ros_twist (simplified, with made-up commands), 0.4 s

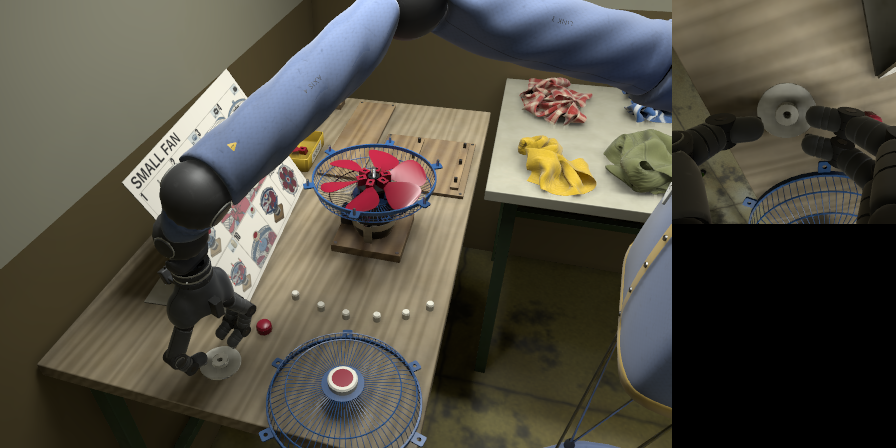R 785 319 28, 0 -1 -100, -26 -97 1, 37, tips 0 -30 159, 15 29 160, -15 28 160. Base. Camera 317 779 782, 34 -70 -62, -91 -41 -4

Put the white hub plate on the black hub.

twist: {linear: {x: 0.000, y: -0.004, z: -0.001}, angular: {x: 0.00, y: 0.00, z: 0.00}}
gripper: {position: 0.037}
thumb: {thumb_x: 0.000, thumb_y: 0.000, thumb_z: 0.000}
index: {index_x: 0.000, index_y: 0.000, index_z: 0.000}
middle: {middle_x: 0.000, middle_y: 0.000, middle_z: 0.000}
cmd_vel: {linear: {x: 0.000, y: 0.000}, angular: {z: 0.000}}
